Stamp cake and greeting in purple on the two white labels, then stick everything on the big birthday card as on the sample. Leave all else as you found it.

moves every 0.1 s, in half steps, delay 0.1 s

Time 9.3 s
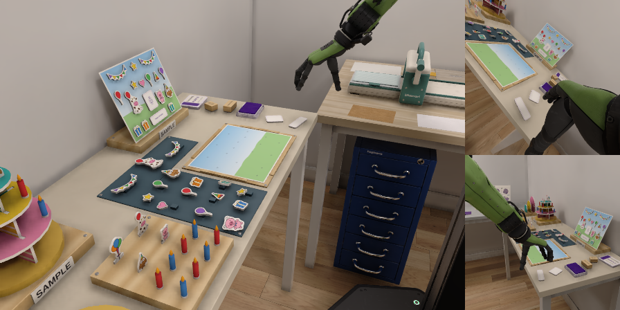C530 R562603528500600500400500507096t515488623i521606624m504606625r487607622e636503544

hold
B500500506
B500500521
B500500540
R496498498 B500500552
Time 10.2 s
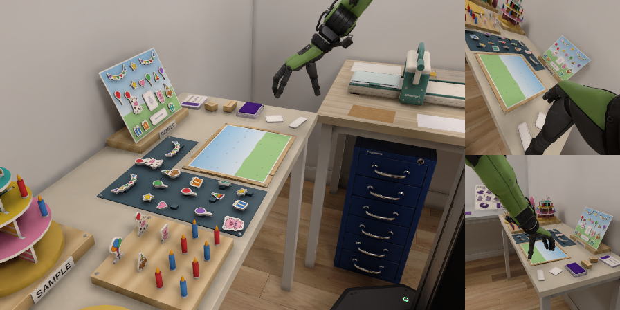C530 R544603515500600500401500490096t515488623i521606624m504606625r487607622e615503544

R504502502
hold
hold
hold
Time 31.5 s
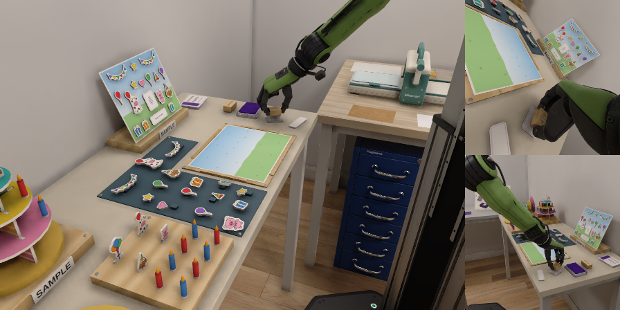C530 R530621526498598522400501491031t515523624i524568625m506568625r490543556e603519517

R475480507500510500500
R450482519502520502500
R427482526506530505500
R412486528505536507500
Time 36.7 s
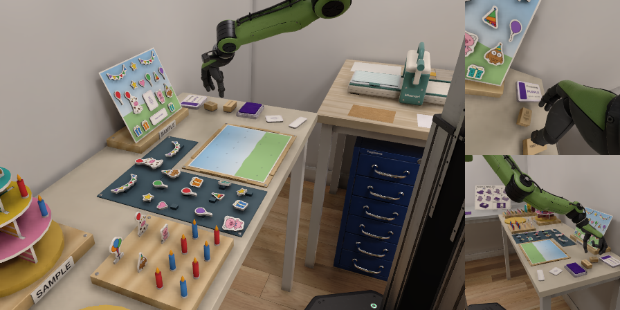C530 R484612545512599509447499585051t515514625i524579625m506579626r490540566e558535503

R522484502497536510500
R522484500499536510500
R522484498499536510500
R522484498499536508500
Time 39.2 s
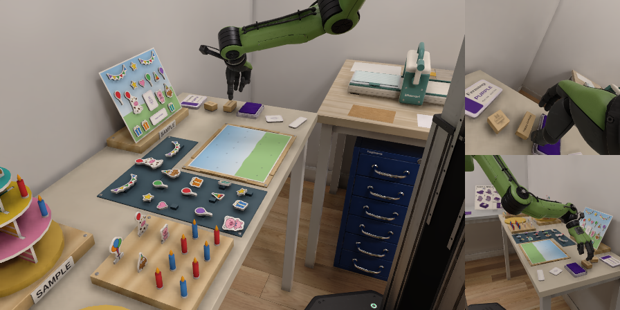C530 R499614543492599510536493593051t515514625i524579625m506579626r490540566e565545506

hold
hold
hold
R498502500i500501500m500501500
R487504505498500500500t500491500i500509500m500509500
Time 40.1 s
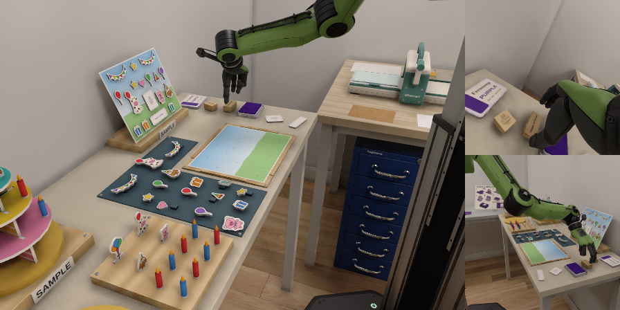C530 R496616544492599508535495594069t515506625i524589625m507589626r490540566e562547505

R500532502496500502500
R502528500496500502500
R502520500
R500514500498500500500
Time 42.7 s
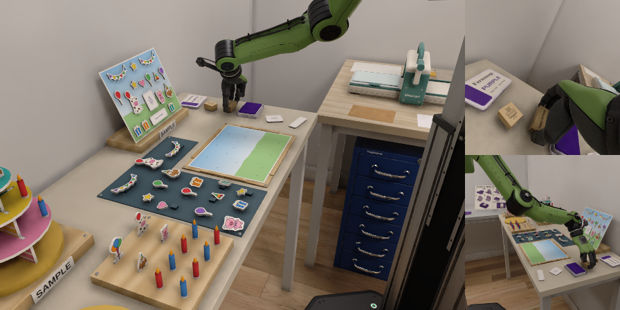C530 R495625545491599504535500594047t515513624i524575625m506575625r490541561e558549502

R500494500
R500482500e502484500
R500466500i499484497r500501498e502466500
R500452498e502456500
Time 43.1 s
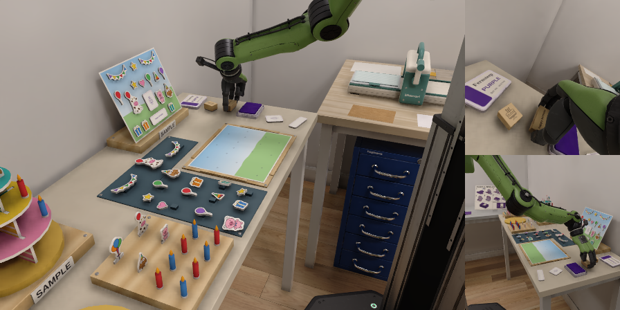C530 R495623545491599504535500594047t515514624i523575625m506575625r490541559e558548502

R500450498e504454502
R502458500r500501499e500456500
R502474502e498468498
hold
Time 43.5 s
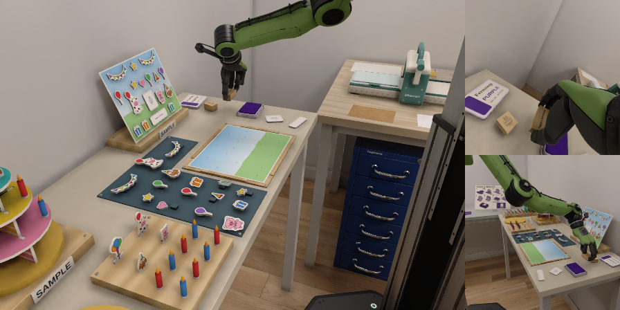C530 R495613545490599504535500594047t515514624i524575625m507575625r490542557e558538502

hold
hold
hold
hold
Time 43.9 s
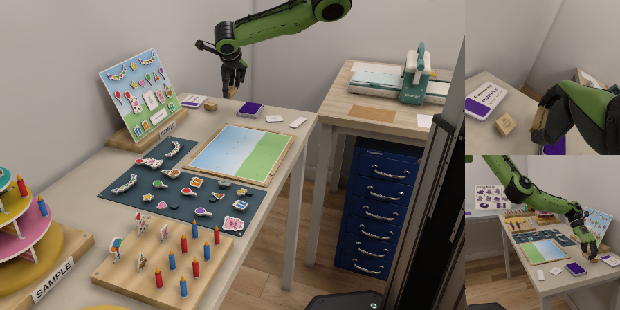C530 R495612545491599504535500594047t515514624i524575625m507575625r490542556e558537502

R523504494502492500500
R549508489504484500500
R574510486506476501500
R582506485504472500500
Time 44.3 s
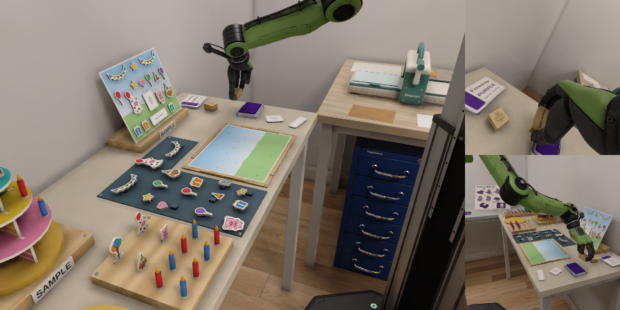C530 R502613544490599505528498596047t515514624i524575625m507575625r490542556e565537504

R574504484502476500500
R554502486500482500500
R527502491500490500500
hold
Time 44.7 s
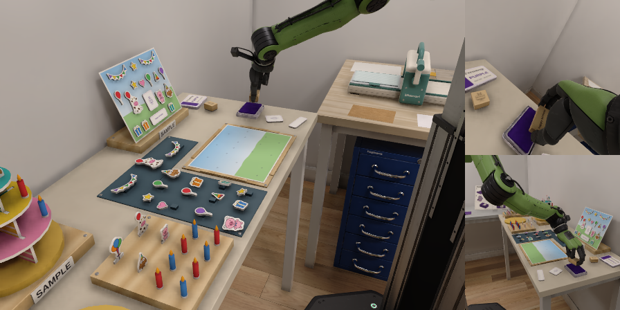C530 R516614541489599505512496599047t515514624i524575625m507575625r490542556e583533510

hold
R498500498500500498500
hold
R494500499
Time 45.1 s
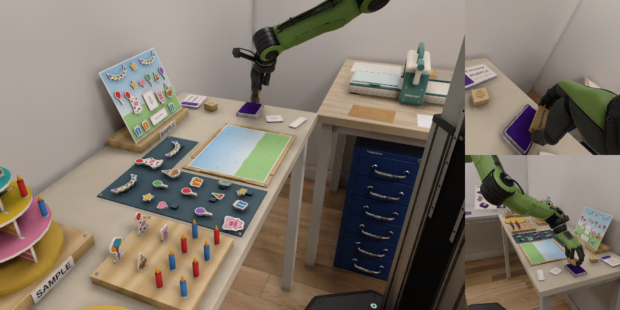C530 R516614541490599505511496599047t515514624i524575625m507575625r490542556e584533510

R484504500498502500500
R480508500
R484516500496502500500
R490520501
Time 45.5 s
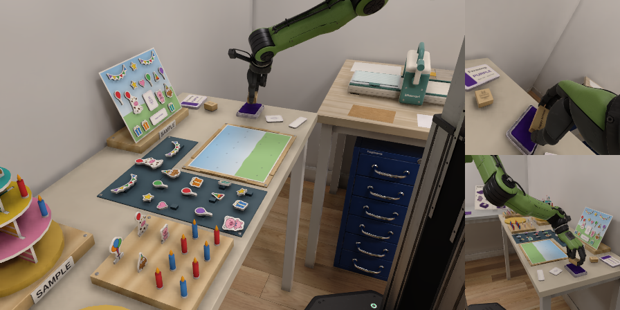C530 R513615541490599504512497599047t515514624i524575625m507575625r490542556e582534509

R496520500496500500500
R500516500
R502514500498500500500
R500512500
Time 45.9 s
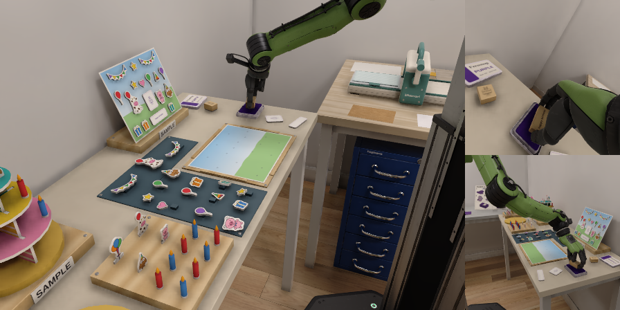C530 R512619541490600502513500599047t515514624i524575625m507575625r490542556e579536506

R500512500498500502500
R500508500
R502508500
hold
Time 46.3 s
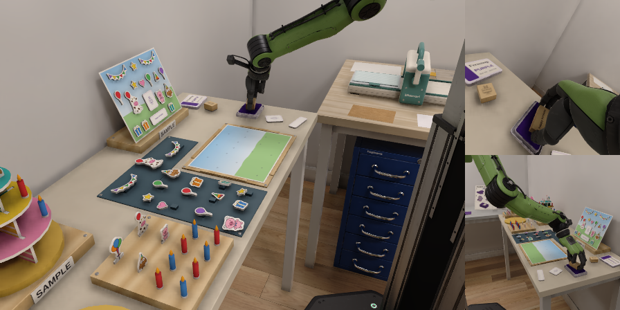C530 R512621541489599501513500599047t515514624i524575625m507575625r490542556e578537506

hold
hold
hold
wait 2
R500496500500500500500
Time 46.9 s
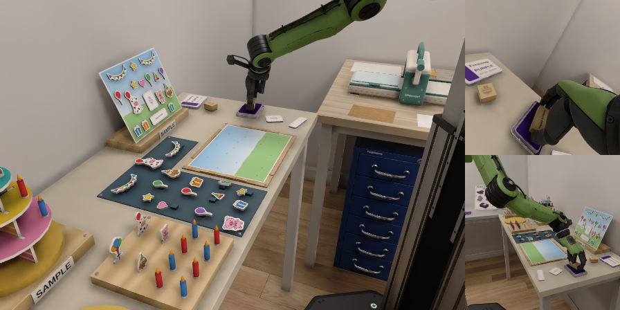C530 R512621541489599501513500599047t515514624i524575625m507575625r490542556e578537506

R502484498502500500500
R502472498504500500500
R509468493504502500500
R537478478504512500500
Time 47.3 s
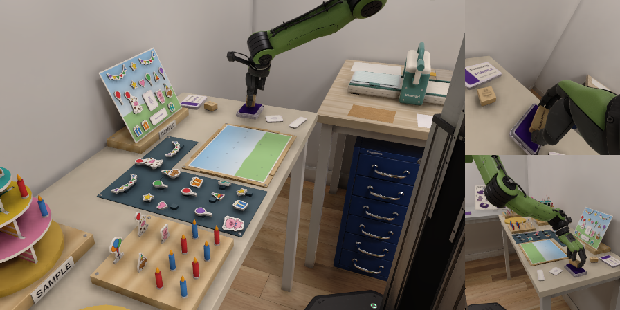C530 R512617540489599503513498599047t515514624i524575625m507575625r490542556e580536507

R562488465502520500500
R584498453500526500500
R590502448498528500500
R595502444498530500500
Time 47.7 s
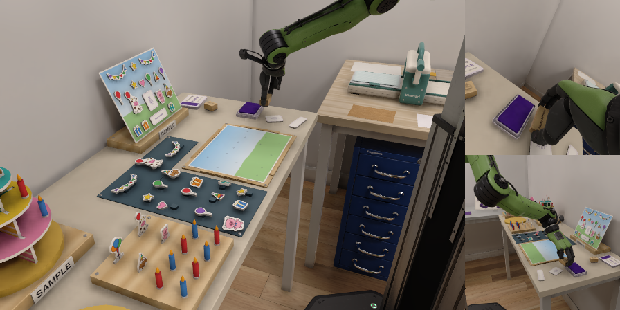C530 R526614533489599505528498596047t515514624i524575625m507575625r490542556e589534508

R593502444498530500500
R591504446498530500500
R586506449498528500500
R571506458498522500500
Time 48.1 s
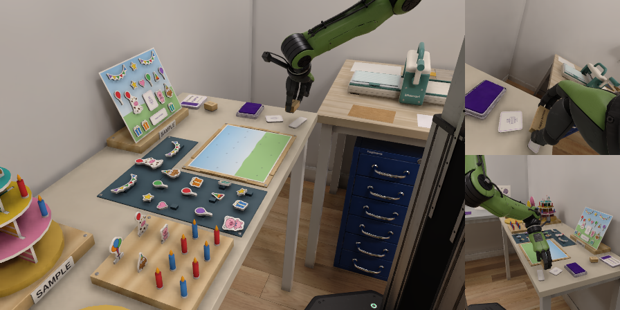C530 R546615522490599507548499588047t515514624i524575625m507575625r490542556e601533505

R554506468498516498500
R528504481498510498500
R507502493
hold
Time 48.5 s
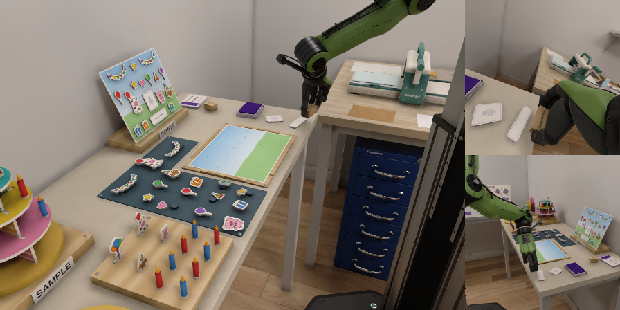C530 R555615516491599507557500582047t515514624i524575625m507575625r490542556e608532502

hold
R491502505500500500500
R483504512502500500500
R476504515502498500500
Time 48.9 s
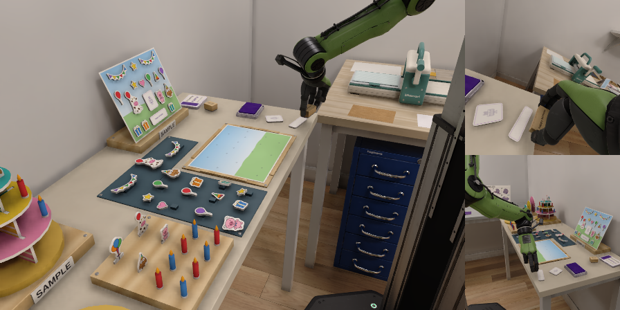C530 R554616517491599507557499582047t515514624i524575625m507575625r490542556e608533502

R474506515
R478512514
R483520512
R491520507498500500500
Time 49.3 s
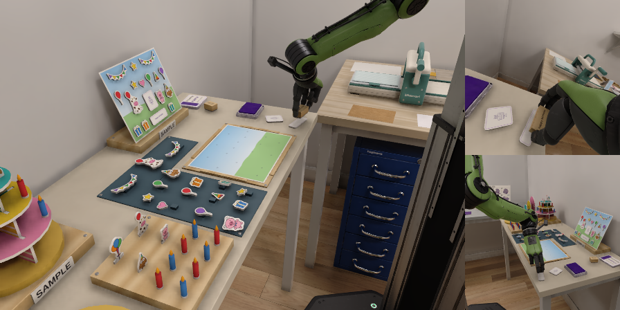C530 R549618520491599507556499583047t515514624i524575625m507575625r490542556e603535502

R498518502498500500500
R502514500
R500510500
hold
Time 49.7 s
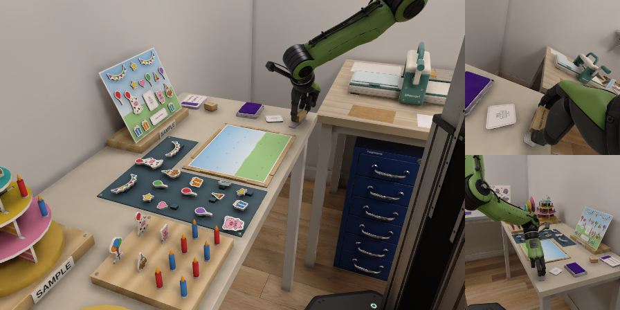C530 R548622521492599506556500583047t515514624i524575625m507575625r490542556e601536501

R500502498500500500500
R500502500
hold
R500500500
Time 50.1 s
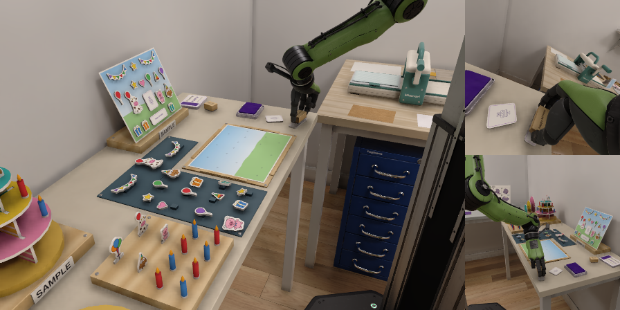C530 R548622521492599506556500583047t515514624i524575625m507575625r490542556e601537500

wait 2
R500504498
R500510498e500510500
R500510500
hold
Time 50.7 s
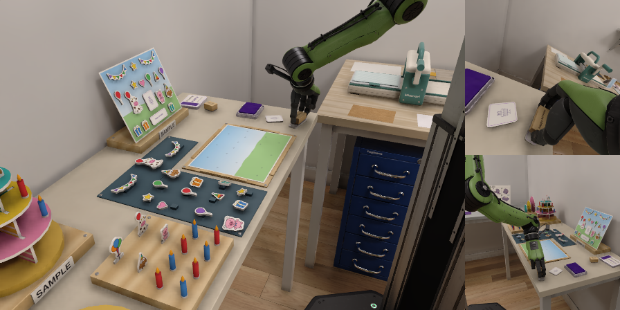C530 R548624520492599506556500583047t515514624i524575625m507575625r490542556e601538500

hold
hold
R500498500
R500488500e500486498
R500482500e498480498
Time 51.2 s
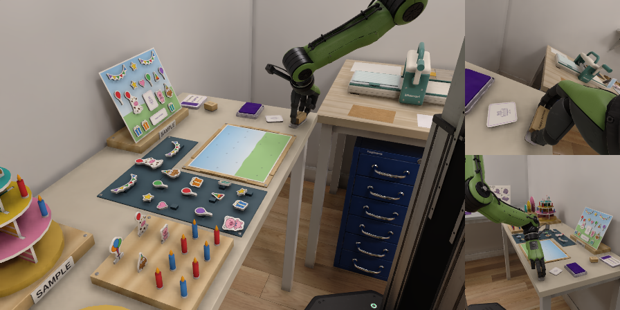C530 R548623520492599506556500583047t515514624i524575625m507575625r490542556e601538500

R500488500e498484498
hold
hold
R500492500
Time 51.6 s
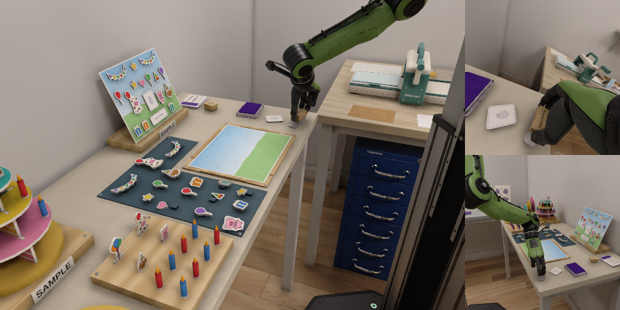C530 R548621520492599506556500583047t515514624i524575625m507575625r490542556e601535500

R498484500502500500500
R492482503502498500500
R479482506502496500500
R458482515502494498500
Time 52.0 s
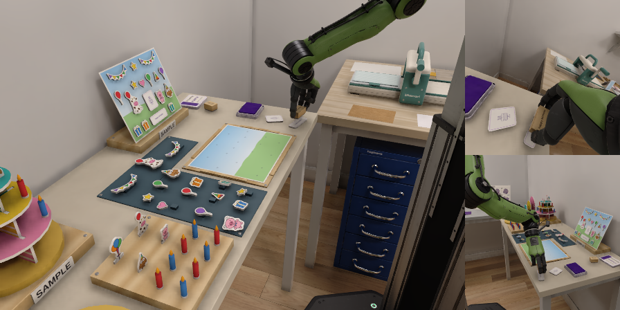C530 R547618521492599507555499583047t515514624i524575625m507575625r490542556e601535501

R435482527504492498500
R418484535504490498500
R409484540502488498500
R407480542502488498500
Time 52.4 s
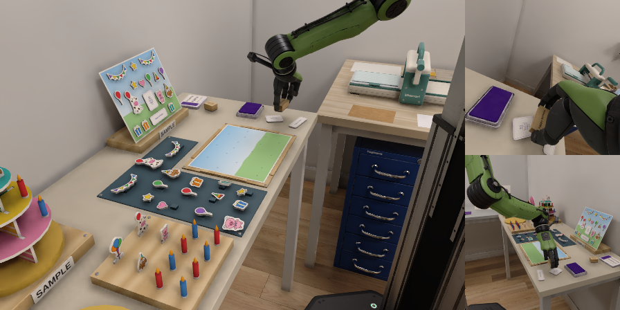C530 R533615527492599509550496587047t515514624i524575625m507575625r490542556e593536503

R407478542502488500500
R409478542500490500500
R411476544500490500500
R413474543500488500500
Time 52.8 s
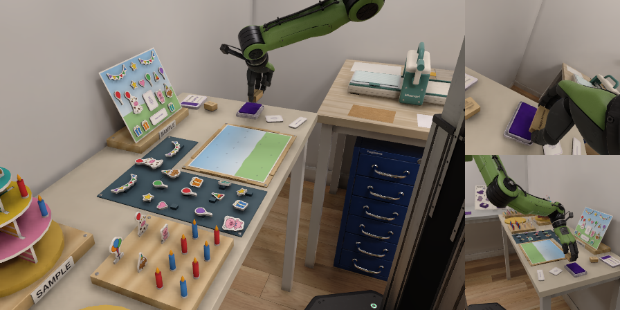C530 R513611536492599509543495590047t515514624i524575625m507575625r490542556e577537504

R417472541498488500500
R432476535498492500500
R451480525500494502500
R477488511500496502500
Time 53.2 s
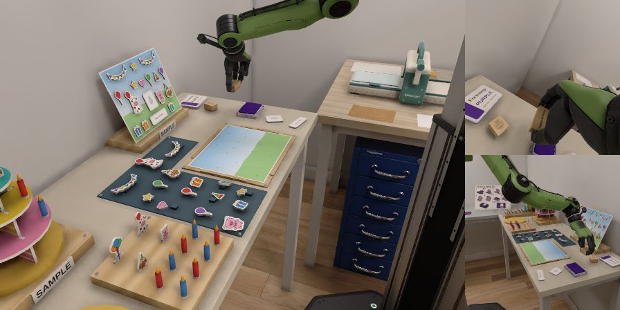C530 R497606544492599507536496593047t515514624i524575625m507575625r490542556e562535504

hold
R502500500
hold
hold
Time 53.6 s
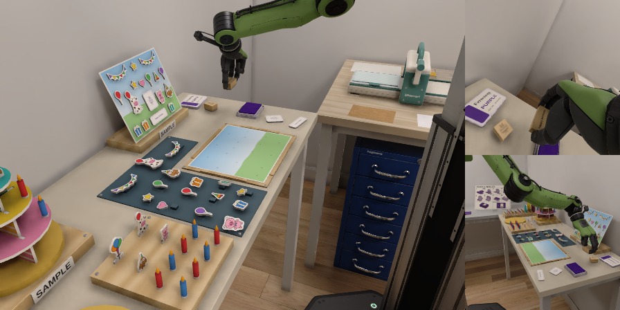C530 R495605545492599507535497594047t515514624i524575625m507575625r490542556e560534504

R500510500e500510500
R500526500e500526500
R500542498e498540498
R498550498e496546498
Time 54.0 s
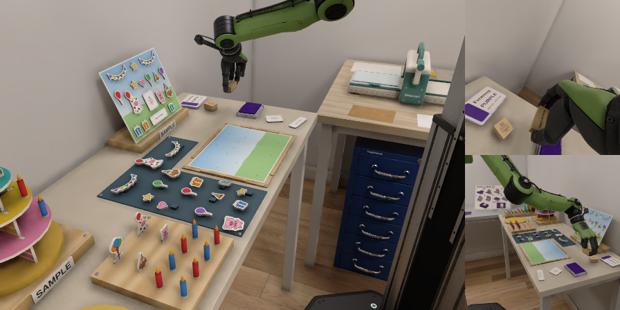C530 R495609545491599507535497594047t515514624i524575625m507575625r490542556e560537504

R498550500e498546498
R498544500e500546500
R500528498e502536502
hold
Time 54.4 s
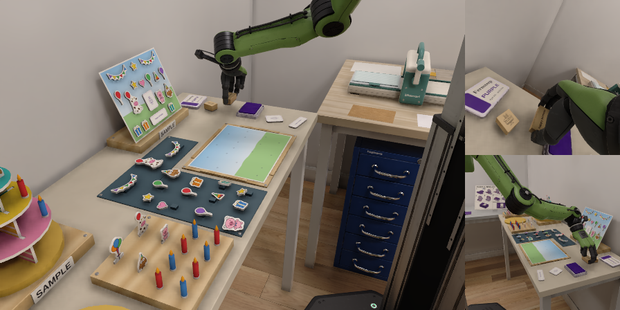C530 R495619545491599507535497594047t515514624i524575625m507575625r490542556e560547504

R500500500
hold
hold
R498508496498500500500
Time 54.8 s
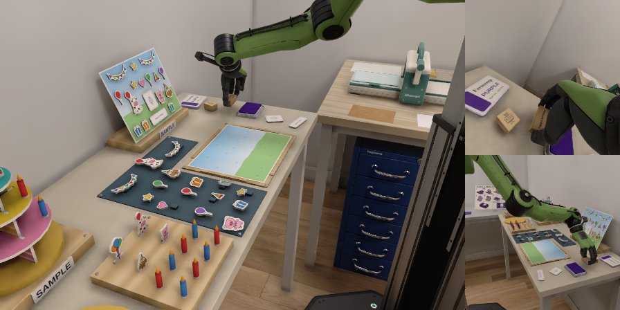C530 R495619545491599507535497594047t515514624i524575625m507575625r490542556e560549504

R497516494496500502500
R496520496
R500518500
R500514500498500500500
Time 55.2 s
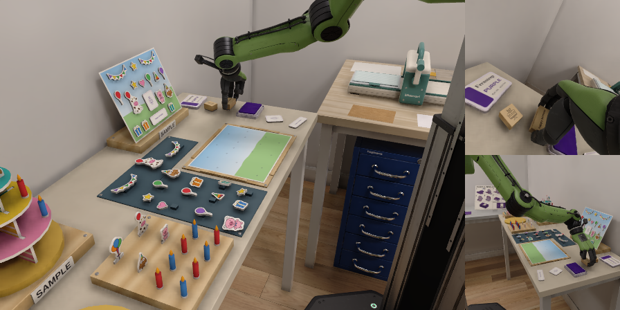C530 R495622544491599505535499594047t515514624i524575625m507575625r490542556e559549503

R500512500498500500500
R500508500
R500506500
hold
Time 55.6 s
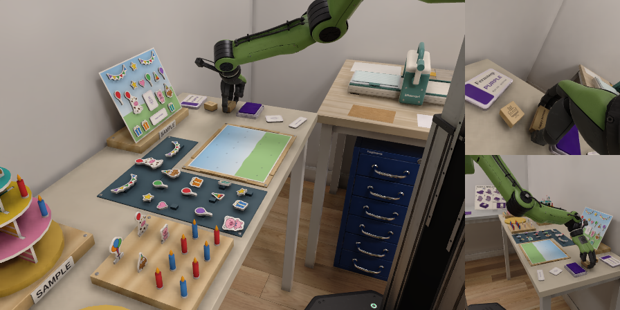C530 R495625544491600503535500594047t515514624i524575625m507575625r490542556e558550502

hold
Rt502523496i499488498m499488497r500501500
Rt501508499i500496499m500496499r500501500
Rt500499500i500501500m500501500r500499500
Rt500498500i500502500m500502500r500499500
Rt500497500i500503500m500503500
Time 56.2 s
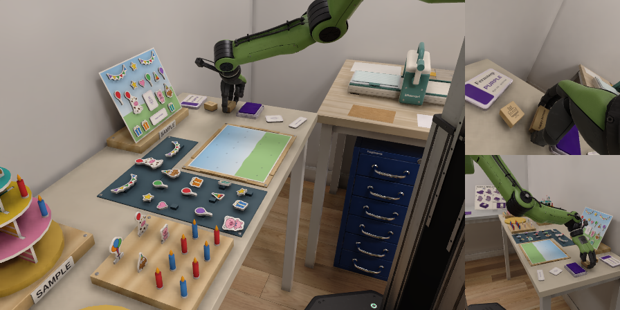C530 R495625544491600503535500594049t515512624i524576625m507576625r490543556e558550502

Rt500497500i500504500m500504500
Rt500492500i500511500m500511500r500499504
Rt500494500r500498506
Rt500497500r500498506
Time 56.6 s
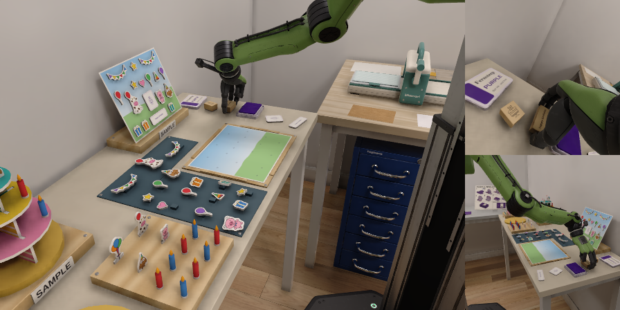C530 R495625544491600503535500594060t515508624i524582626m507582626r490542557e558550502

Rr500499505
Rr500500504
R500498500t500501500
R500496500
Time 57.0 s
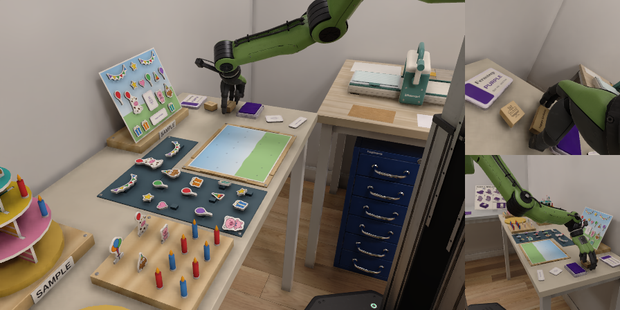C530 R495625544491600503535500594070t515504624i524589625m507589625r490540565e558550502

R500490500
R500484500502500500500
R500476500504500498500
R500470500504500498500
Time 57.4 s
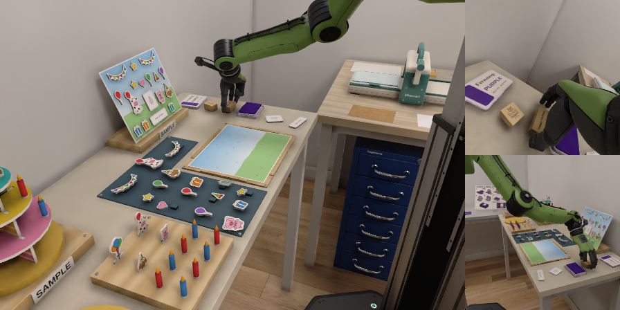C530 R494623544491599504535499594069t515505624i524589625m507589625r490540566e558549502

R500462500506500499500
R500458498506500499500
R500472498
hold
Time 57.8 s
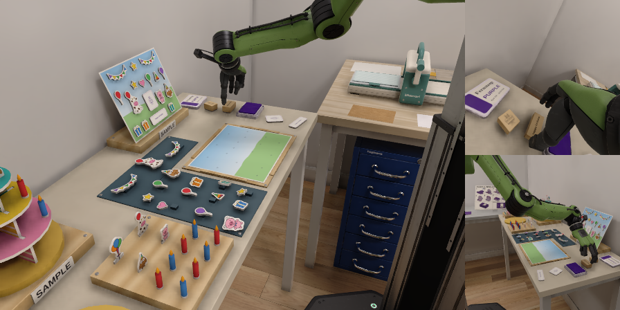C530 R494616544492599508535495594069t515505624i524589625m507589625r490540566e560548505

hold
R500500500
Ri499500500
Rt500498500i498502500m499494499
Rt500493501i496508501m498478490
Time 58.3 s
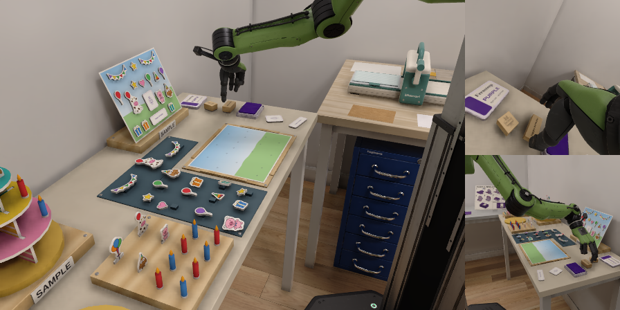C530 R494614544492599509535495593069t515505624i524589625m506589625r490540566e561548505

Rt501487500i494511500m499463472
Rt501486499i494513498m500464460
Ri498509498m499479464
Ri498506498m500492481
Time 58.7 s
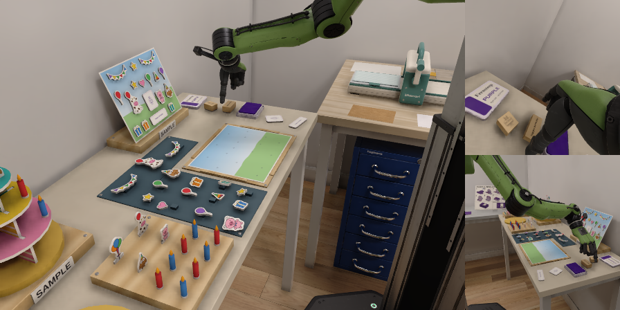C530 R495614544492599509535495593070t515491624i518602625m505547590r490540566e561548505

Rt500498499i498501499m501498493
Rm501500495
Ri498502499
hold
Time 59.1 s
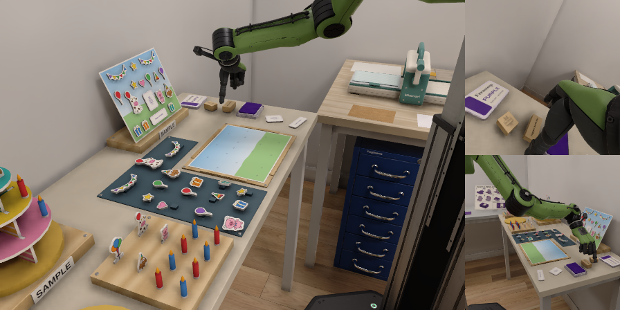C530 R495614544492599509535495594070t516488623i516602625m506544576r490540566e561548505

B497500500
B486500500
B470500499
R506496499500500500500 B456501492
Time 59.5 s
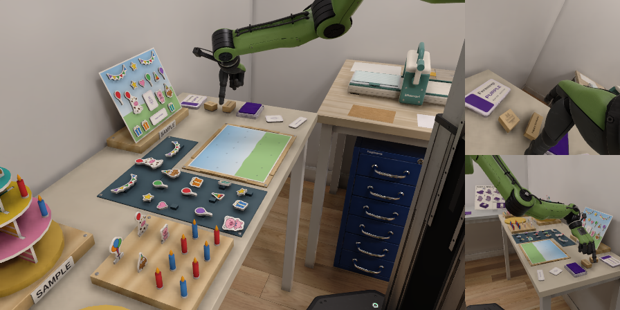C530 R495615543492599509533495594071t515488623i515603624m506544575r490540566e561548505

B447501488
B444502490
B447502492
B456502493
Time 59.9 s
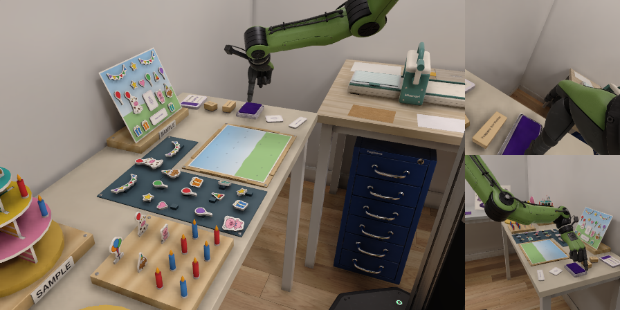C530 R520614548492599509534495594071t515488623i515604624m506544575r490540566e582548508

B471502496
hold
hold
hold
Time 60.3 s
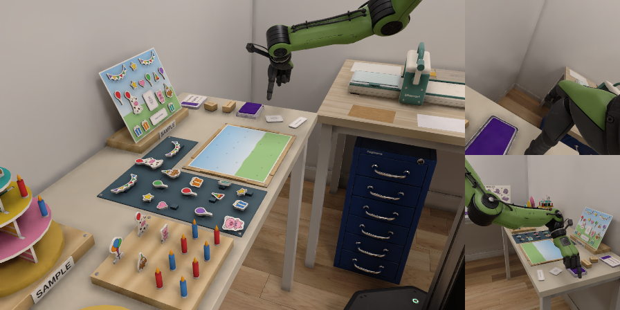C530 R532614550492599509536495593071t515488623i515604624m506544575r490540566e597548511

hold
hold
hold
hold
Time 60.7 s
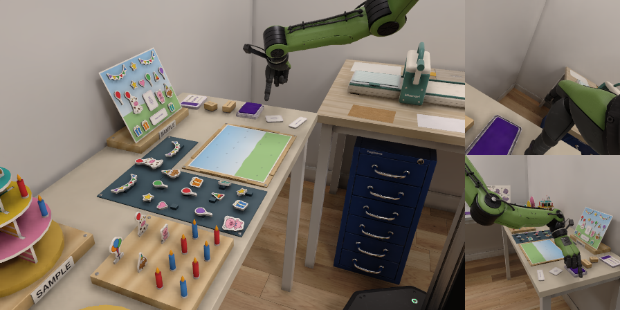C530 R530614550492599509535495593071t515488623i515604624m506544575r490540566e596548511

hold
B500500500
hold
hold
